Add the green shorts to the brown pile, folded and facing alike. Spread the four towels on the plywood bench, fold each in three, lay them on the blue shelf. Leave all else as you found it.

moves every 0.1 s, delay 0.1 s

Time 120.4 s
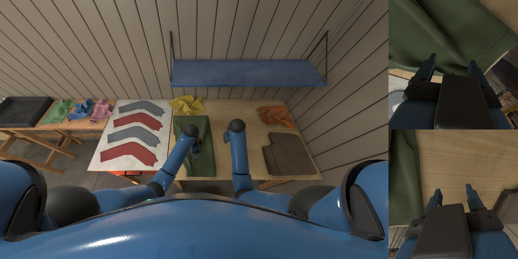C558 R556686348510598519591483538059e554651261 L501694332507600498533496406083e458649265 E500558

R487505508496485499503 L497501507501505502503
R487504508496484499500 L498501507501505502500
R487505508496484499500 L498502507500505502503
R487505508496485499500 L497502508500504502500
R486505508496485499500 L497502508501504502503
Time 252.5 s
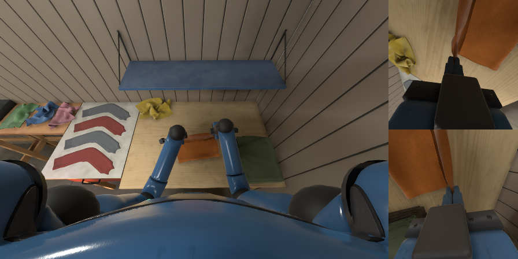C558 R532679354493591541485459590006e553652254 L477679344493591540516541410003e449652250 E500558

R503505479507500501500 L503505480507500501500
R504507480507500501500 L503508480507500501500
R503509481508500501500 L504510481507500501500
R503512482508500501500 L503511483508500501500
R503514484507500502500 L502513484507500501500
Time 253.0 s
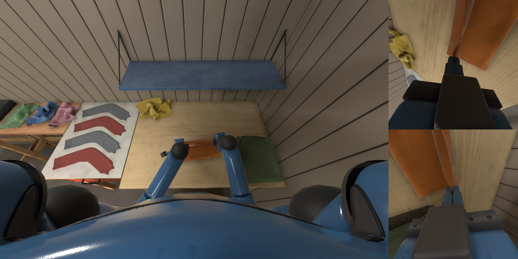C558 R534683343491584553486446583006e557651234 L480683333490585552515553417003e440652237 E500558

R502516486506500502500 L502516485507501501500
R502518488506500501500 L502518488507501501500
R502520490506500501500 L502520490506500501500
R502520492506500501500 L502520492505500501500
R501516494505500500500 L501517494504500501500
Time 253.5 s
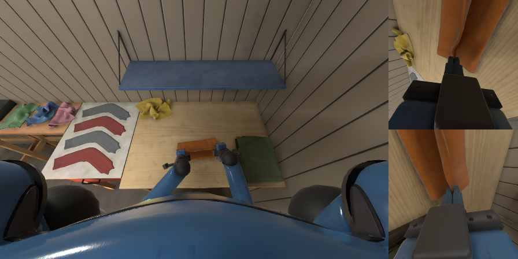C558 R535693336489577562487437576006e561648221 L481693326489577563513564424003e432650231 E500558

R501511495503500500500 L501511496503500500500
R500506497 L501506498
hold
hold
hold
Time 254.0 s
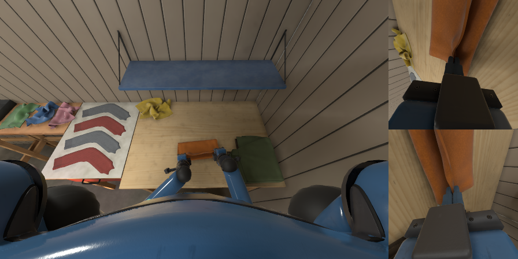C558 R535697334489575565487434574006e561648218 L481697325489575565513566426003e431650230 E500558

hold
R500499501501499500503 L499499500501500500510
R500499501501499500513 L499499500501500500516
L500499500
R501499500500500500522 L500499500500500500522
L500499500
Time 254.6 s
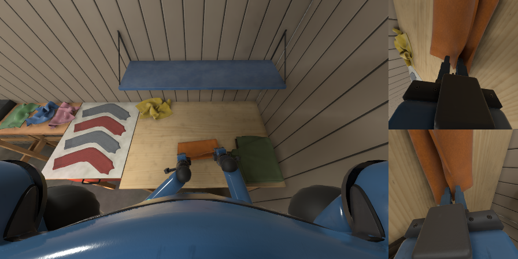C558 R535697334488574566487433573027e561648218 L481697325489574566513567427028e431650230 E500558

L500499499501500501500
R500500500
L500500500500500500500
hold
hold
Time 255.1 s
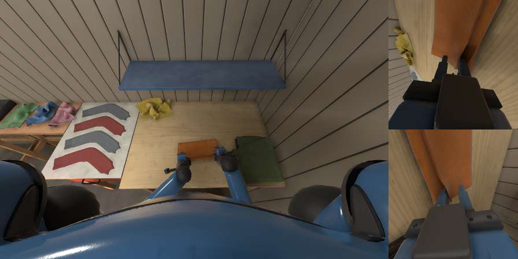C558 R536697334488574566487433573028e561648218 L481696325488574566513567427028e431650230 E500558

R500500499497500500500 L500501499497499499500
R500501499494500499500 L500502499493499499500
R500502498490500498500 L501502498489500498500
R501503497486500498500 L501502497486500497500
R501502497485500498500 L501502497485500497500
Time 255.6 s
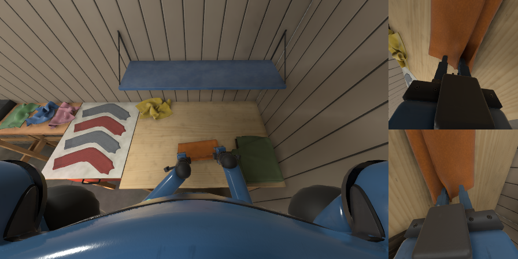C558 R536697333490585552485447584028e560649224 L481697324491585552516553416028e435650232 E500558

R500502496485500497500 L501503496485500498500
R500502495485500497500 L501502495485500498500
R501502494485500497500 L501501493484500497500
R502502491484500497500 L502501492484500497500
R502501489485500498500 L502501490485500498500
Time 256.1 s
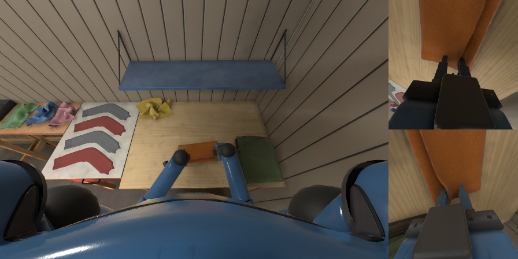C558 R536698330495596528483471594028e557652236 L482698321495596527517528406028e442652238 E500558

R502500486487500498500 L502501486487500498500
R503500482489500498503 L503500482490500498503
R501497481493500499500 L505497481493500499500
R499493483496500499509 L507493483496500500508
R496490486 L509490488498500500500
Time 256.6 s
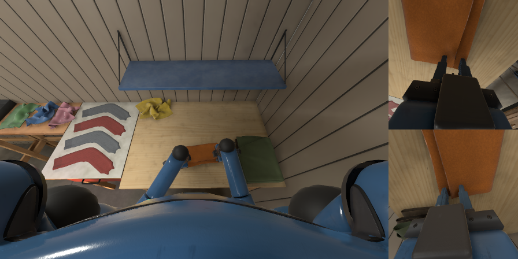C558 R537697321498599512482488598036e556652238 L484697312498599511518511402036e443652239 E500558

R494488489499500500508 L509489493499500500508
R491489495499500500500 L510489499499500499500
R488490502499500500507 L510490505499500499507
R487493508499500500500 L508492511499500500500
R488496511 L506496514499500500503
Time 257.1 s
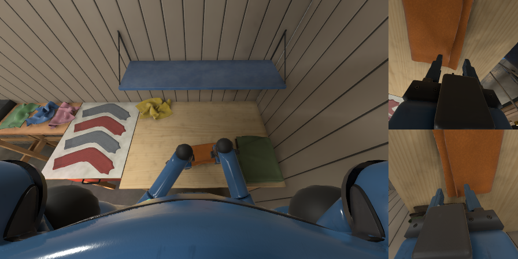C558 R532692320498599510483490598051e556652240 L489692312498600509517510402051e445652244 E500558

R490497510499500500500 L505498513499500500500
R493498507 L503498509
R496499503
R499500500500500500503 L501499501
hold
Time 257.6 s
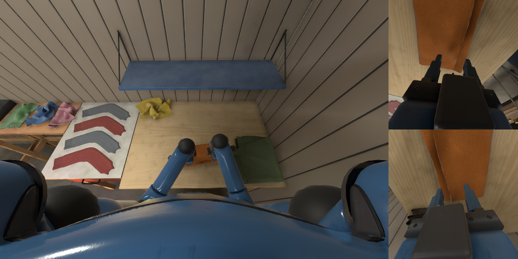C558 R528691323498600509483491598051e555652244 L491691316498600508517509402054e448652248 E500558

hold
hold
hold
hold
R500502498 L500502498
